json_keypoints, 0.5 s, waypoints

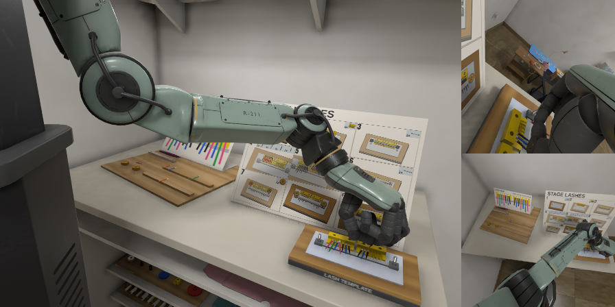R 81 -572 55, -21 -7 -98, -62 -76 18, 0, tips 22 47 129, 25 63 130, 9 53 81, -13 50 72. Base. Camera -353 -259 384, 94 -8 -32, -8 -100 3
{"arm": {"points": [105.2, -564.3, 171.8, 86.8, -564.8, 52.8, 74.3, -580.0, 56.4], "thumb": [22.2, 46.9, 128.6], "index": [25.1, 62.7, 130.3], "middle": [8.5, 52.9, 80.8], "ring": [-13.2, 49.6, 72.1]}, "base": [0.0, 0.0, 0.000]}

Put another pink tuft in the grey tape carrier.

{"arm": {"points": [106.6, -563.7, 161.8, 86.8, -564.2, 43.0, 76.6, -581.1, 46.5], "thumb": [22.5, 49.4, 127.4], "index": [25.5, 60.0, 128.7], "middle": [8.5, 52.9, 80.2], "ring": [-13.2, 50.6, 71.1]}, "base": [0.0, 0.1, 0.000]}
